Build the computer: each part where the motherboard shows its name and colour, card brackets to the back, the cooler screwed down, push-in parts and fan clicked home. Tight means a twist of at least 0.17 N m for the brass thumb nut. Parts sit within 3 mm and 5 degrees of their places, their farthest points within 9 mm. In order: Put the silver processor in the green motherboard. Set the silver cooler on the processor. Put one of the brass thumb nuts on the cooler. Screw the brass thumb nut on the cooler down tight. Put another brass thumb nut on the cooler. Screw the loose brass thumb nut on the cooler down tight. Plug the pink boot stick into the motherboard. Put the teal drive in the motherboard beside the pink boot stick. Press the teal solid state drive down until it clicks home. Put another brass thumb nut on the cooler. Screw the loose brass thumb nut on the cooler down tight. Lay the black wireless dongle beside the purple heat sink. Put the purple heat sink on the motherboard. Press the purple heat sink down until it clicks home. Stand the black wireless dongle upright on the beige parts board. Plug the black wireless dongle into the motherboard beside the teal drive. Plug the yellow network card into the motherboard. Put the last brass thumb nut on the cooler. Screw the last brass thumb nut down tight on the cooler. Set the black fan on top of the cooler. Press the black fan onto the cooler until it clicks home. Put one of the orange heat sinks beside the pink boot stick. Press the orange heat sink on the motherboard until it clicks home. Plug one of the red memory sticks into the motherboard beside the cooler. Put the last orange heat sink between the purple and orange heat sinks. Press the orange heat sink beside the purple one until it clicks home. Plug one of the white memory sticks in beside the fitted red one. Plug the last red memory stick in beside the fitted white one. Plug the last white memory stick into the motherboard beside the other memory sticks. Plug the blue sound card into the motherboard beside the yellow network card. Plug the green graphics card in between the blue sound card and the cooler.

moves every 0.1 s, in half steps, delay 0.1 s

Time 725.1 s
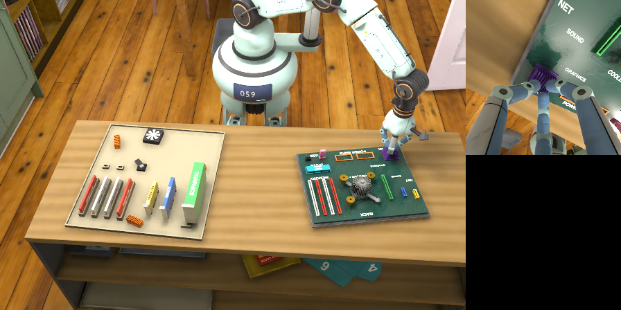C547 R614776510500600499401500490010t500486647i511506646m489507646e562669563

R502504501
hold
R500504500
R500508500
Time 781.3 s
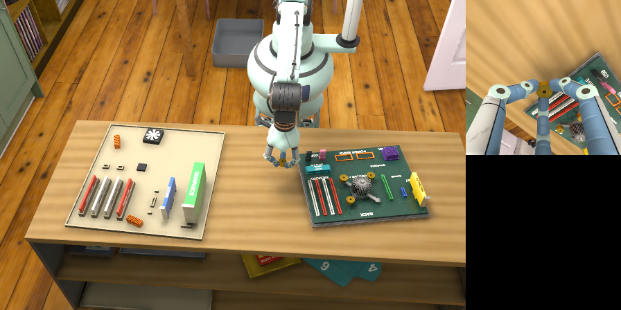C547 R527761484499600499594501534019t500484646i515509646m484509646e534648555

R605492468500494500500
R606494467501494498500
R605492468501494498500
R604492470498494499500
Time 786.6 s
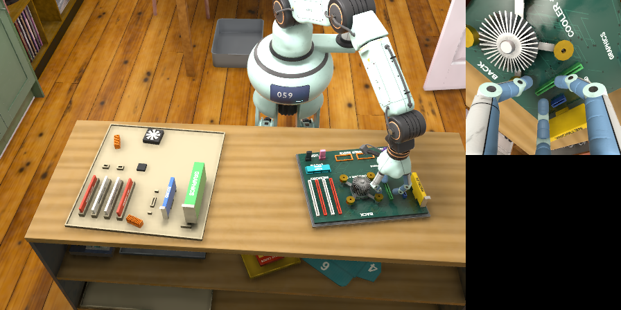C547 R603777471501600500588499547037t500474646i524514647m477513646e573674542

R504504463
R488502465
R474500474t500497501
R465500486
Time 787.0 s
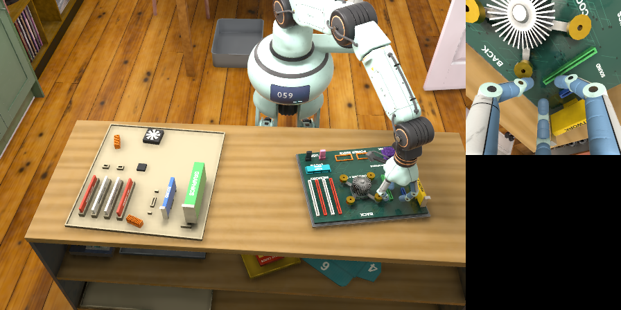C547 R605777464501600500588499547036t500476646i524514647m477513646e574682538

R462500502t500494502
R465500518
R479500532t500497501
R494498536t500501500
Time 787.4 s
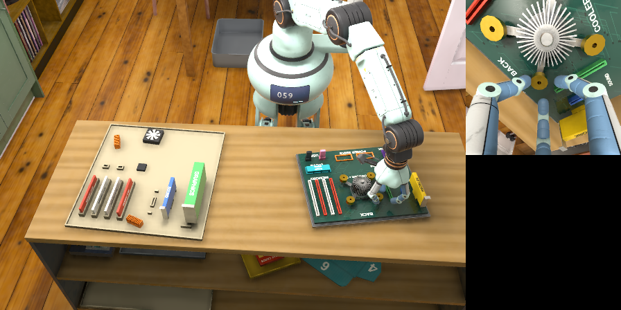C547 R597778463501600500588499547039t500471647i524514647m477513646e570679538

R511500532t500502499
R525500525t500503499
R534500511
R538500498t500503499
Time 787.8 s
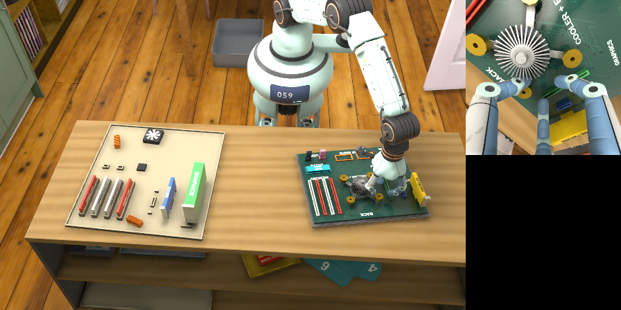C547 R599778470501600500588499547039t500471647i524514647m477513646e571673541

R531500482t500503499
R524500466
R504504463
R488502465
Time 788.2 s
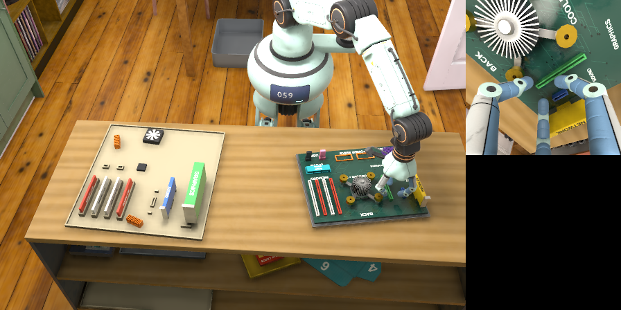C547 R605777468501600500588499547037t500475646i524514647m477513646e574678540

R474500474t500498501
R467500487
R462500502t500495502
R465500518t500494502
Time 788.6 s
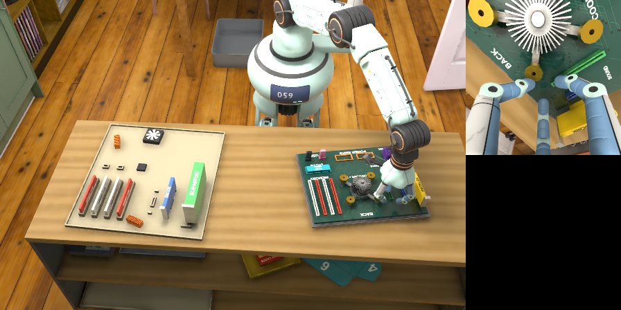C547 R601778462501600500588499547035t500477645i524514647m477513646e572682538

R478500534
R493500538
R511500532t500501500
R525500525
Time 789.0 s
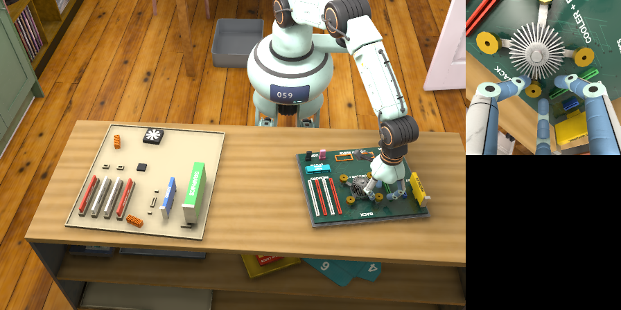C547 R597778468501600499588499547040t500470647i524513647m477513646e569675540

R533500513t500503499
R538500498
R531500482
R524500466
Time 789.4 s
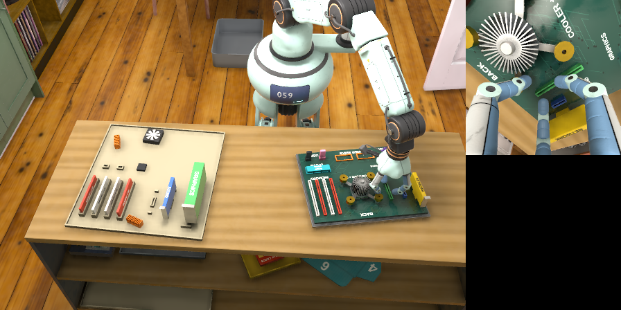C547 R602778471501600500588499547038t500473647i524513647m477513646e573674542

R506502464t500499500
R488502465
R474500474t500497501
R467502487
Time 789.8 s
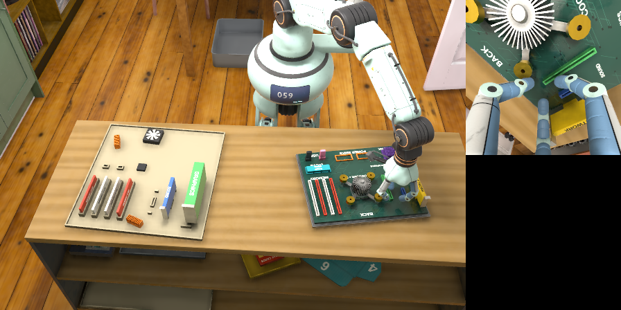C547 R604777464501600500588499547036t500476645i524513647m477513646e574682538

R462502502t500494502
R465500518t500494502
R477500532t500497501
R493498538
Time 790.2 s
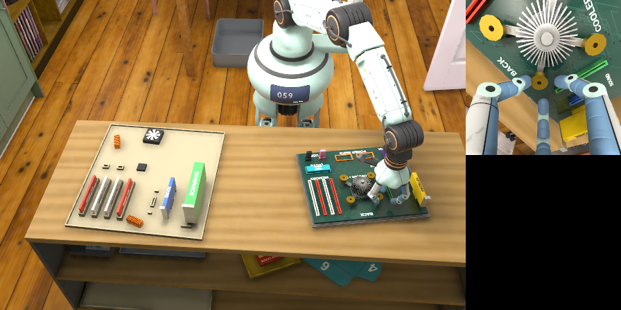C547 R598778463501600500588499547039t500471647i524513647m477513646e570679538

R511500532t500501500
R525500525
R533500513t500503499
R537500499t500504499
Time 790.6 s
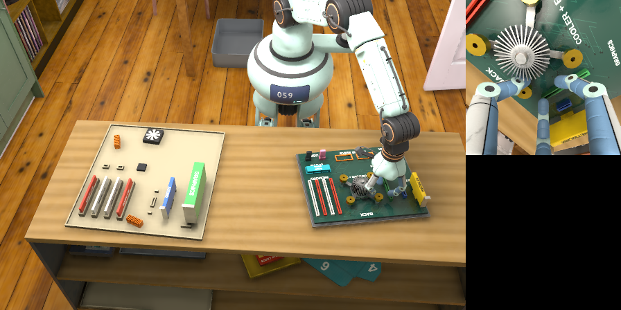C547 R599778470501600500588499547040t500470648i524513647m477513646e571673541

R531500480
R522500466t500502499
R506502464
R490502466t500499500
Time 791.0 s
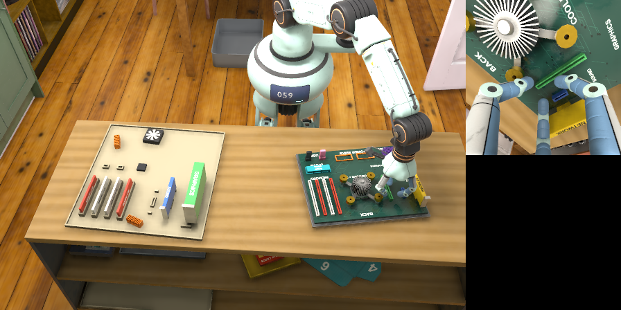C547 R605778468501600500588499547037t500475646i524513647m477513646e574678540

R474500474t500497501
R465502486
R462502502t500494502
R465500518t500494502
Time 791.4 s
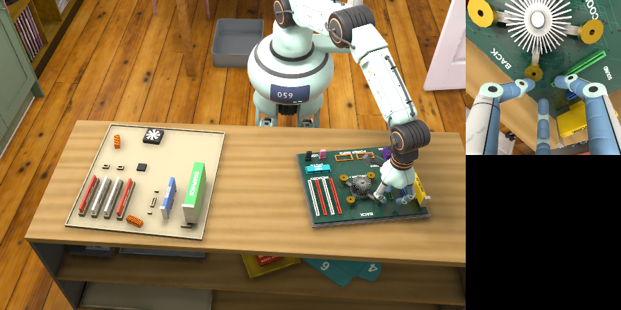C547 R601778462501600500588499547035t500477645i524513647m477513646e572682538

R479500532t500497501
R494498536
R512500535t500501500
R524500527
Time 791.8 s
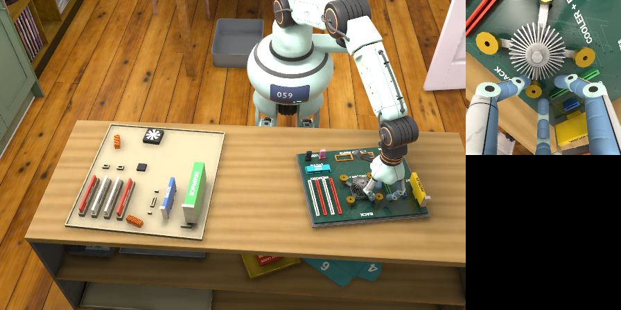C547 R596778467501600500588499547039t500471647i524513647m477513646e569675540

R533500513t500503499
R538500498t500503499
R531500480
R521500468t500502500
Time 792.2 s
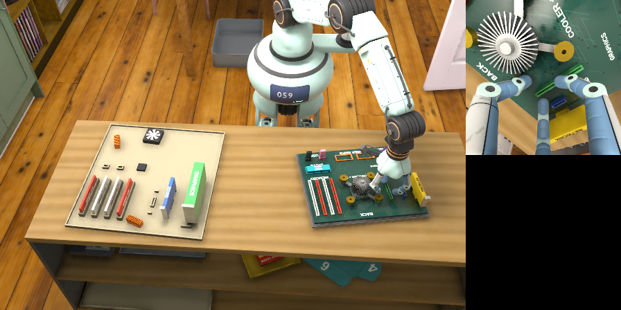C547 R603778471501600500588499547038t500473647i524513647m477513646e573674542

R504504463
R488502465t500499500
R475500475t500497501
R467500487t500496501
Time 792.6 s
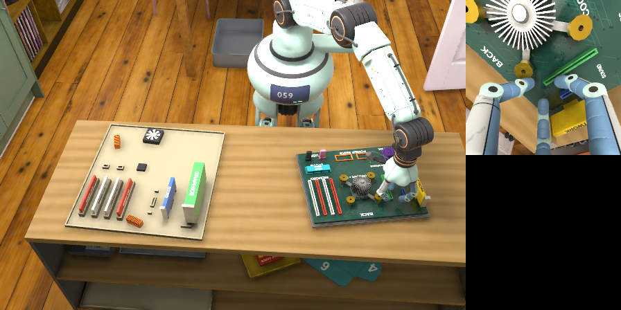C547 R604778464501600500588499547035t500477646i524513647m477513646e574682538

R460502504t500494502
R464502516t500493502
R478500517
hold
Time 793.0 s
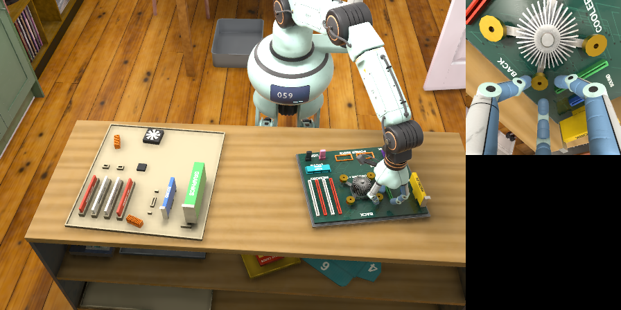C547 R597778463501600500588499547039t500471647i524513647m477513646e570679538

Rt500501500
Rt500502499
hold
hold
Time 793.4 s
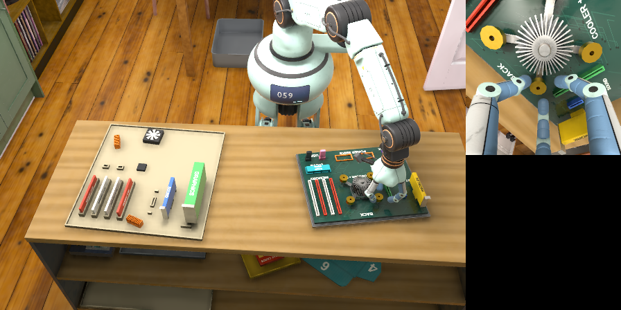C547 R597778464501600500588499547039t500472647i524513647m477513646e570678538

R500500517
R501500530
R512498535t500502500
R524498527
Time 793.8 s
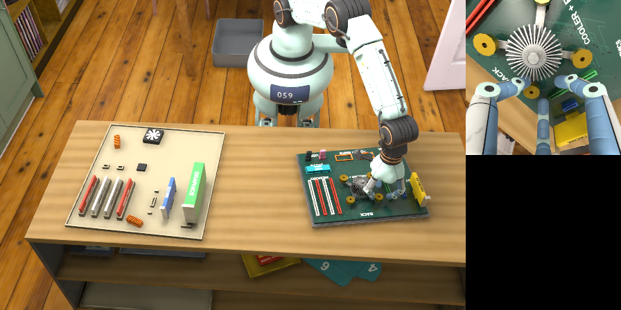C547 R597778468501600500588499547039t500471647i524513647m477513646e570675540

R534498511t500503500
R536500497
R531502482
R521502469t500501500
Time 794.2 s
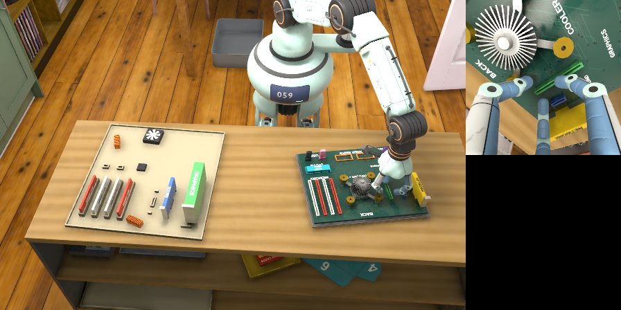C547 R604778470501600500588499547037t500474647i524513647m477513646e573674542

R506502464t500499500
R490502466
R474500474t500497500
R465500486t500496501
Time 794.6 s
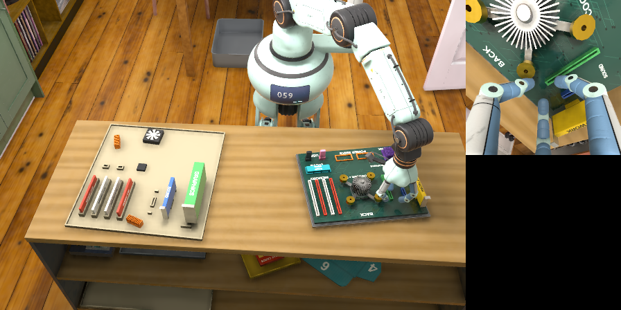C547 R604778463501600500588499547035t500477645i524513647m477513646e574682538

R460500504t500494502
R465500518t500493502
R479500532
R494500536
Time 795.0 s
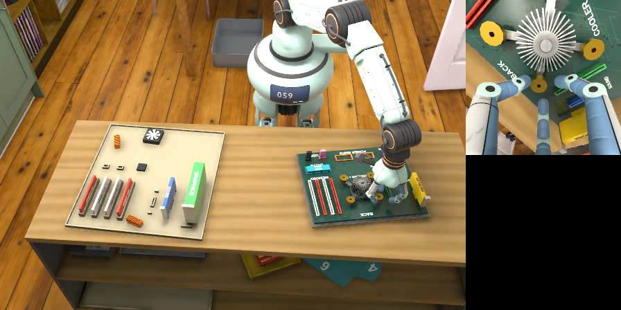C547 R597778465501600500588499547039t500471647i524513647m477513646e570679538

R513500533t500502500
R524500527
R533500513t500503499
R536500497t500503499
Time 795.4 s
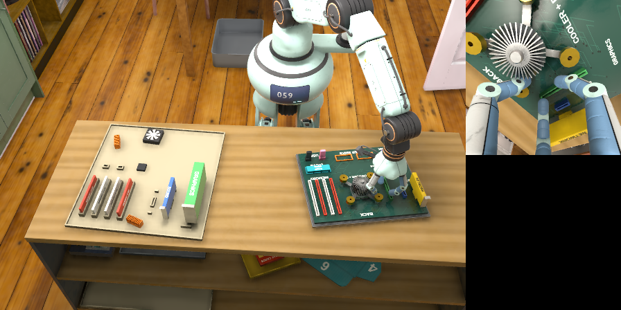C547 R600778471501600500588499547039t500471647i524513647m477513646e571673541

R531500482t500503499
R521500468
R506502464
R490502466
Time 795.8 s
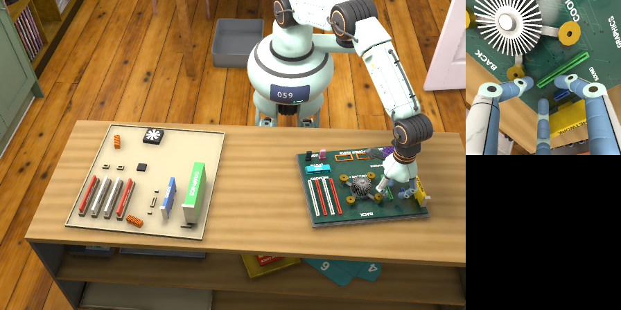C547 R605778467501600500588499547036t500475646i524513647m477513646e574678540

R474502474t500497501
R465502486t500496501
R461500502t500494502
R465500518t500493502
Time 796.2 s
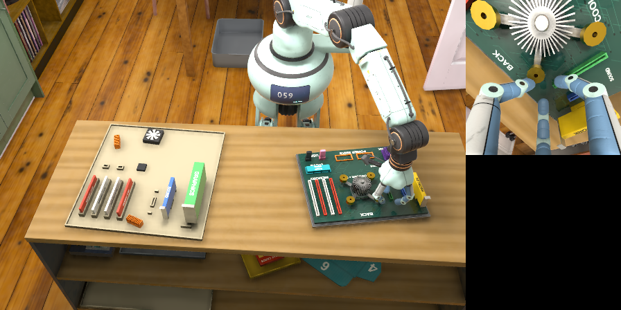C547 R600778462501600499588499547036t500476646i524513647m477513646e572682538

R479500532
R493498538
R512500535t500501500
R524500527t500502499
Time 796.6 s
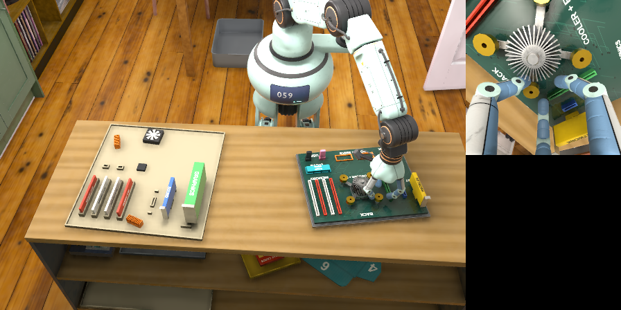C547 R597778468501600499588499547040t500470647i524513647m477513646e569675540

R532500511t500503499
R536500497t500503499
R533500483t500503499
R523500468t500502500
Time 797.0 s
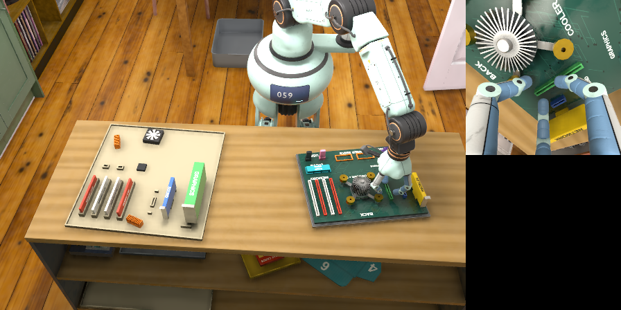C547 R603778471501600500588499547037t500474646i524513647m477513646e573674541

R504504463
R488502465t500499501
R475500475t500496501
R467502487t500495501
